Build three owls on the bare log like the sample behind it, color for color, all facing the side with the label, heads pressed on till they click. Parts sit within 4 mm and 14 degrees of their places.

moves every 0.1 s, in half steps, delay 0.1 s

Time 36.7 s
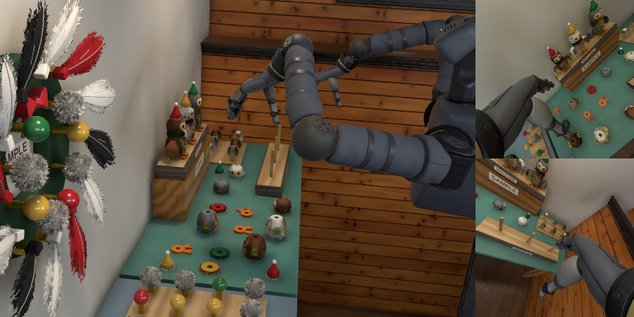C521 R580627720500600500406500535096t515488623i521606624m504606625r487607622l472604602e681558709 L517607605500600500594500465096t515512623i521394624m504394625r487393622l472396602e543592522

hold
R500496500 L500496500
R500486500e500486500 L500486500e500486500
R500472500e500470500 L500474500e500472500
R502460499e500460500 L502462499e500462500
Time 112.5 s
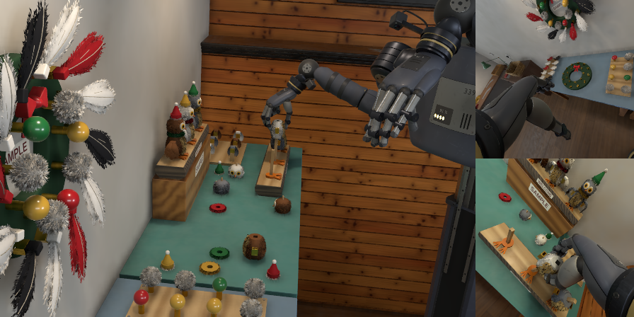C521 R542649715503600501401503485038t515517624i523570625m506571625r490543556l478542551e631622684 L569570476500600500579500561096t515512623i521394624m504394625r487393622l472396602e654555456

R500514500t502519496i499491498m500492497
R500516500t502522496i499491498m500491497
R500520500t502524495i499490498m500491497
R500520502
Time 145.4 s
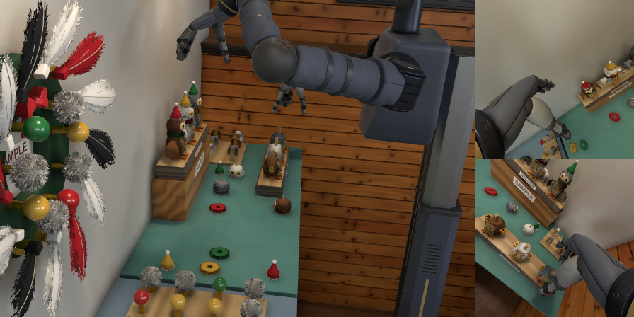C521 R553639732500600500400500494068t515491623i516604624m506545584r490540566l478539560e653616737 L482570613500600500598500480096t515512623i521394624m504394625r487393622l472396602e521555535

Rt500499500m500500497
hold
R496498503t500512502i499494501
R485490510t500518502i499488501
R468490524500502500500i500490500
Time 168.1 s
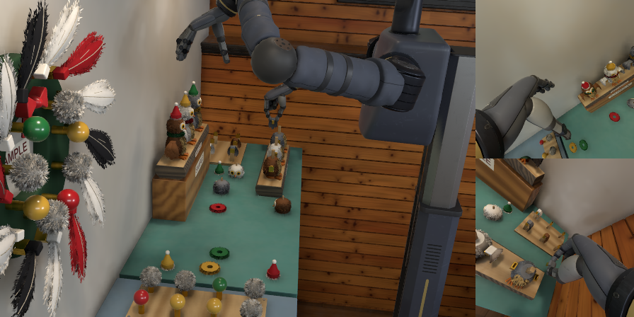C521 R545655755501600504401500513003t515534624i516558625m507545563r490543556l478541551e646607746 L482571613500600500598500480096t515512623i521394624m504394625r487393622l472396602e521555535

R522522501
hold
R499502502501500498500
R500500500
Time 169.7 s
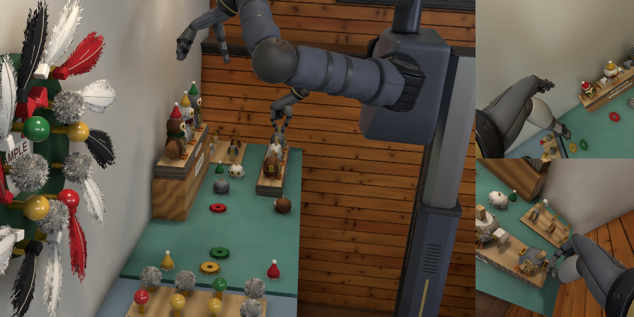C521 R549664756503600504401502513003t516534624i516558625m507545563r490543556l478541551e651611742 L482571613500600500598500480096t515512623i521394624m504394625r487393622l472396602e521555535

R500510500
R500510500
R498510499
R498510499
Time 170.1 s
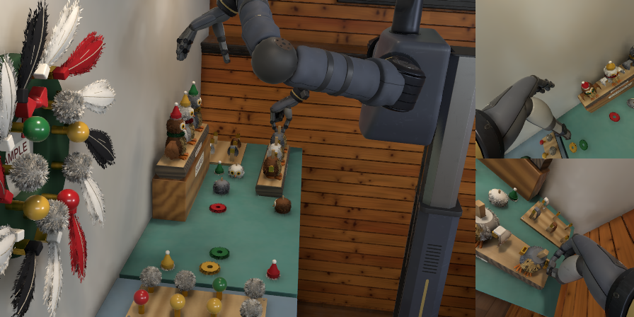C521 R549666756503600503401502513003t516534623i516558625m507545563r490543556l478541551e651611742 L482571613500600500598500480096t515512623i521394624m504394625r487393622l472396602e521555535

R500510500
R503510499
hold
hold
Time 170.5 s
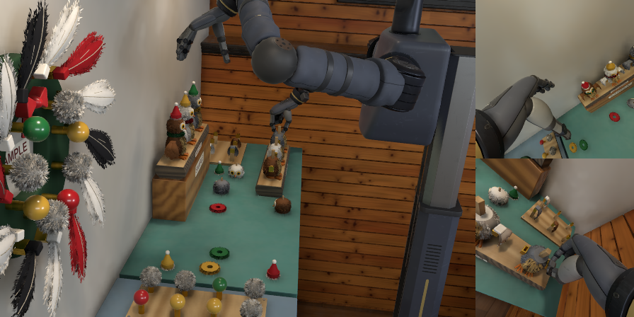C521 R549668756502600504401502513003t516534623i516558625m507545563r490543556l478541551e650612741 L482571613500600500598500480096t515512623i521394624m504394625r487393622l472396602e521555535

R500500500
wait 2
R500498500t501509497i501491497
R500496500t500503499i500497499
Rt500499500i500501500
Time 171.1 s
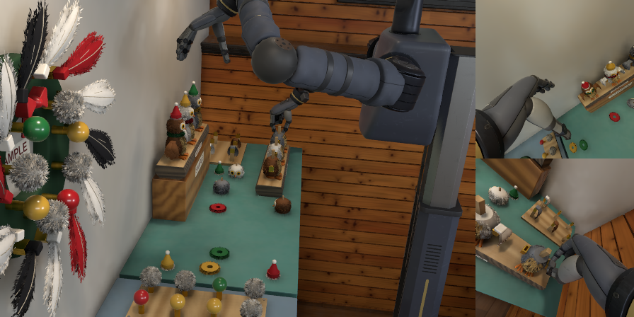C521 R549668756502600504401502513003t516534623i516558625m507545563r490543556l478541551e650612741 L482571613500600500598500480096t515512623i521394624m504394625r487393622l472396602e521555535

Rt500498500i500502500
Rt500497500i500503500
Rt500496500i499504500
hold
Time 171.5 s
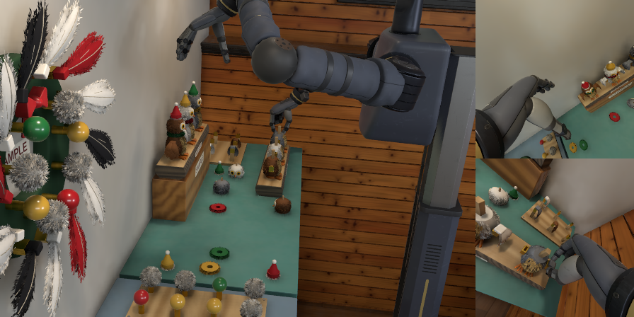C521 R549668756502600504401502513007t516531624i516561625m507545563r490543556l478541551e650612741 L482571613500600500598500480096t515512623i521394624m504394625r487393622l472396602e521555535

R500494500t500494500i500507500m500500502r500499502l501498502
R500482500i500506500m500499507r500498506l501498505
R491468500i500505500m500499506r500499504l500499504
R471458498t500498501m499500506r500499502l500499503
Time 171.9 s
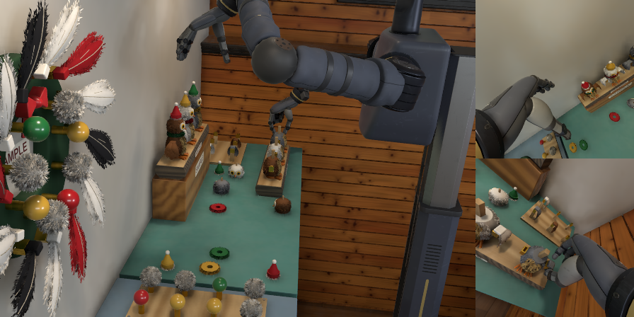C521 R549666756502600504401502513016t515525624i515568625m507545565r490542558l479540553e651612741 L482571613500600500598500480096t515512623i521394624m504394625r487393622l472396602e521555535

R445460496m499500505r500498504l500500502
R420474496497498501500m500499504e427474540
R407488498m500499503l501500502e414482534
R406500500496500503500m500500502r500500502
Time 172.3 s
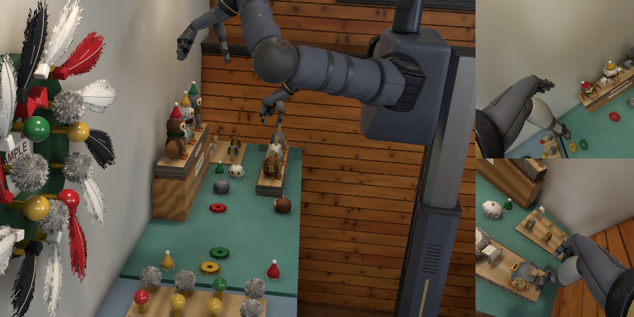C521 R535658755502600503401502512019t515523625i515571625m506543573r490539564l478539557e635607749 L482570613500600500598500480096t515512623i521394624m504394625r487393622l472396602e521555535

R404512499l500500502
R406528495498500503500r500501501l500500502
R410542493498500503500r500501501
R435548493
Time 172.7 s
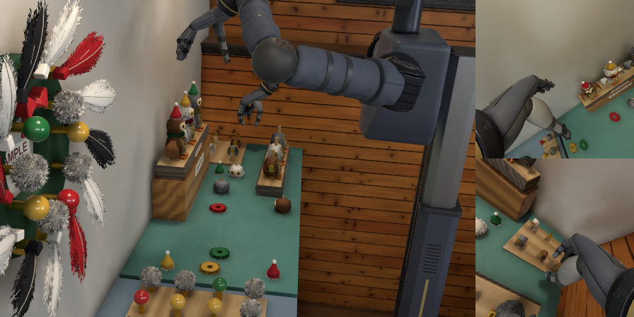C521 R517661755501600501401501512019t515523625i515571625m506543574r490540566l478539559e620614747 L482570613500600500598500480096t515512623i521394624m504394625r487393622l472396602e521555535

R463544496
R488530498
R498512499
hold
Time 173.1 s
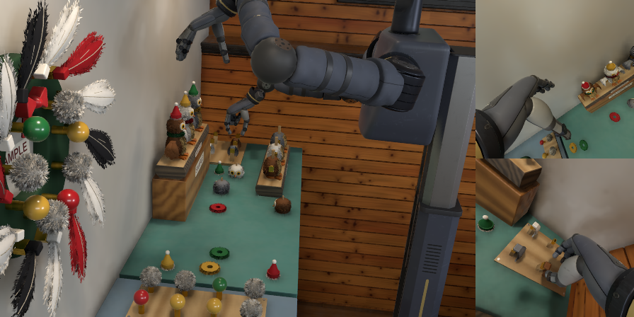C521 R508670754501600500401501512019t515523625i515571625m506543574r490540566l479539560e611621743 L482571613500600500598500480096t515512623i521394624m504394625r487393622l472396602e521555535

hold
R500518500t500503500
R499534502t500506500i500496501
R499532502
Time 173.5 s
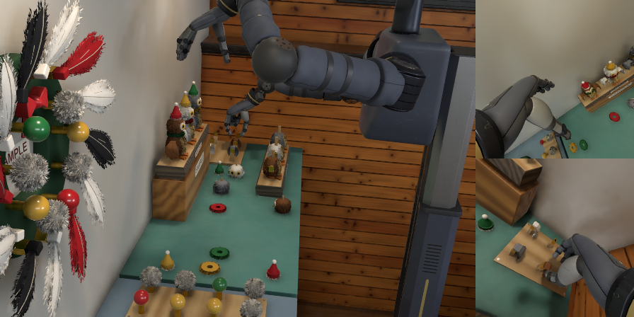C521 R508671754500600500401500512018t515524625i515571625m506543574r490540566l479539560e611622742 L482571613500600500598500480096t515512623i521394624m504394625r487393622l472396602e521555535

R500518500t500505500i500495500
Rt499505500i500493500
Rt499505500i500493500
Rt500505500i501493500
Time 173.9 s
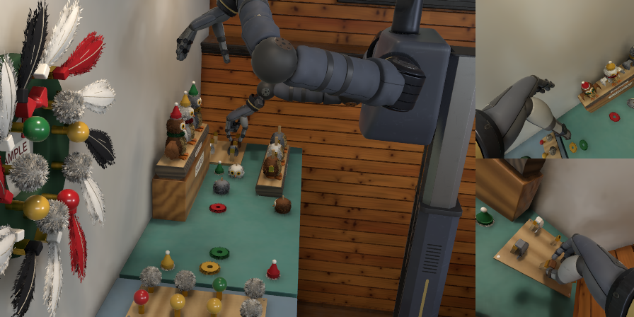C521 R508676755501600500401501512009t515530625i515565626m506544574r490540566l479539560e610623741 L482571613500600500598500480096t515512623i521394624m504394625r487393622l472396602e521555535

Rt500501499i500496499
Rt501507498i501492498m500500499r500500499l500500499
R500500500t502512496i502487496m500500497r500500497l501500497
R500498500t502516495i503485495
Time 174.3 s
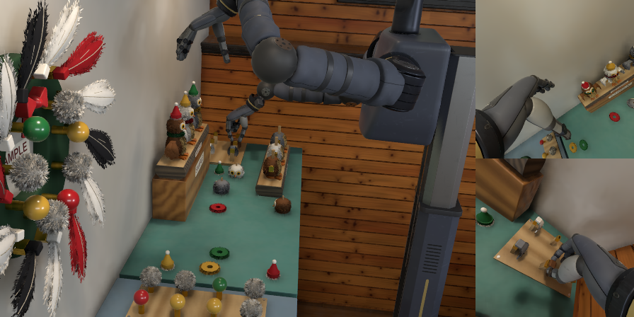C521 R508676755501600500401501512005t515532625i515561626m506544574r490540566l479539560e610623741 L482571613500600500598500480096t515512623i521394624m504394625r487393622l472396602e521555535

R500488500m500500497r500500497l501500497
R500474500499498502500t501515495i502485494m500500497r500500497l501500497
R499456497m500500497r500500497
R499442490500492500500i502486495m500500497r500500497l500500498
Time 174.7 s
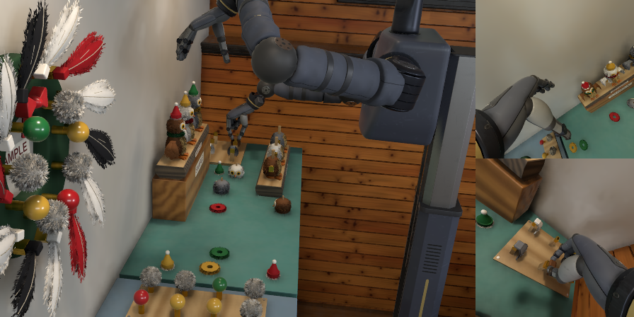C521 R508673755500600500401500512002t515534624i516559626m506544570r490540562l479539556e610622742 L482571613500600500598500480096t515512623i521394624m504394625r487393622l472396602e521555535

R495424472500474500500
R494412453501456498500t502514496m500500497r500501497l500501498
R494422437501442498500
R496440429500434500500m500500497l500501498
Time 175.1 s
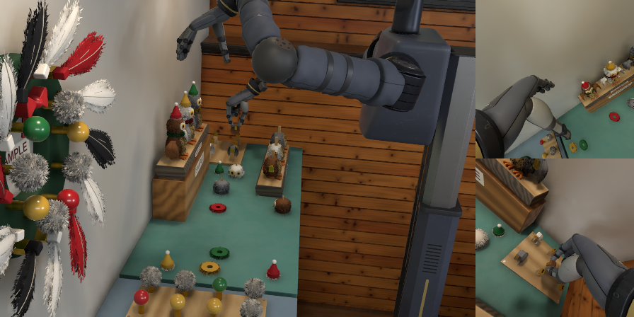C521 R507658749500600501400500494002t515534624i517559625m506544567r491540559l479540553e609616745 L482570613500600500598500480096t515512623i521394624m504394625r487393622l472396602e521555535

R501456429500432500500m500500497r499501499
R502464430500430500500
R506474432500430500500
R508480433500432500500m500501499r500501499l500501499
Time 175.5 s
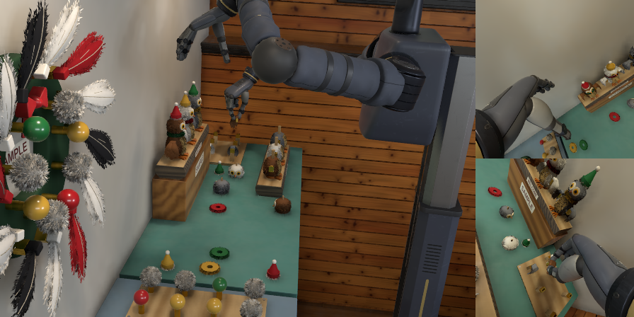C521 R507647734500600502416500446002t515535624i517559625m506544563r490541557l479541551e603613746 L482571613500600500598500480096t515512623i521394624m504394625r487393622l472396602e521555535

R509482434500432500500
R512486433500432500500
R516490435500432500500
R519494437500432500500
